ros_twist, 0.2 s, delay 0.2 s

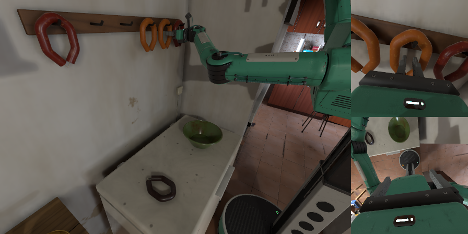R 344 -60 881, 0 0 -100, 0 -100 0, 110. L 918 -3 657, 100 -2 -3, -2 -100 0, 18. Camera 281 870 734, 45 -72 -53, -83 -56 5

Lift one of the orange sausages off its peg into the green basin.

right_twist: {linear: {x: 0.000, y: 0.000, z: 0.000}, angular: {x: 0.00, y: 0.00, z: 0.00}}
right_gripper: {position: 0.110}
left_twist: {linear: {x: 0.027, y: -0.003, z: 0.001}, angular: {x: 0.00, y: 0.01, z: 0.01}}
left_gripper: {position: 0.046}
